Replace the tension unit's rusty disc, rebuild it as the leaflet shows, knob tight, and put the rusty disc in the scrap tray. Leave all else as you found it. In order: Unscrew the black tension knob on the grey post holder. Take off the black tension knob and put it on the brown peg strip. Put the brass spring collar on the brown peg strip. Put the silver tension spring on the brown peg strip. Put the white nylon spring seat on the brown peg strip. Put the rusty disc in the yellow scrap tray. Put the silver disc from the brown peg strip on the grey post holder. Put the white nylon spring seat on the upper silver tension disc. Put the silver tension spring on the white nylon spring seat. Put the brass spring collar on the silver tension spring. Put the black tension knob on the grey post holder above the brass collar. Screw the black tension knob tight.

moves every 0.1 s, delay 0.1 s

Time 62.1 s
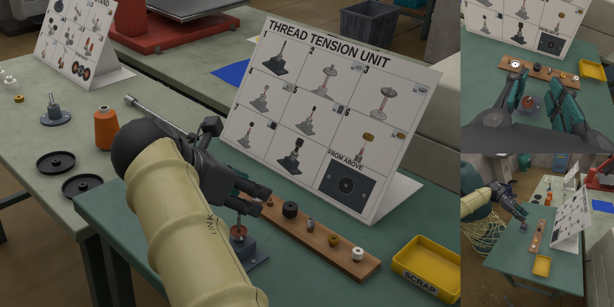C533 R502626409556566550566501425042e506597266

R498526501
R500523500
R500516500
hold
R499501501
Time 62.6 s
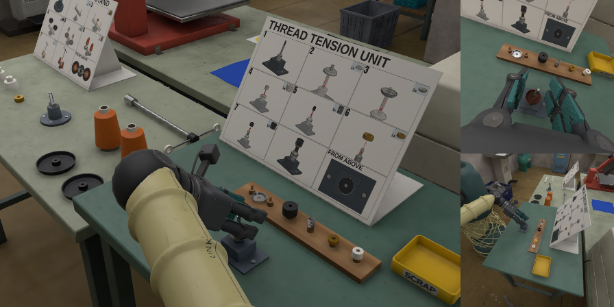C533 R501637409556567550567500425042e507601267

hold
hold
hold
R499499500500500500482
hold
hold
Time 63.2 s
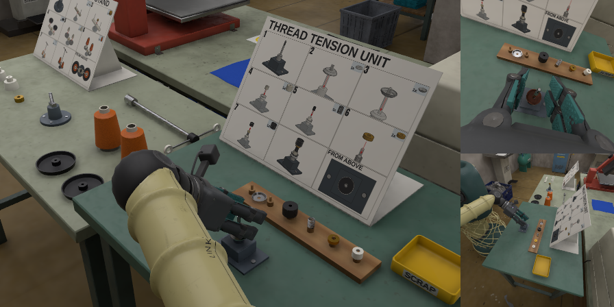C533 R501637409556567550567500425038e507601267

R500500500
R500498500
R500489501e501501499
R500479501e500497500
R500474501500500500500
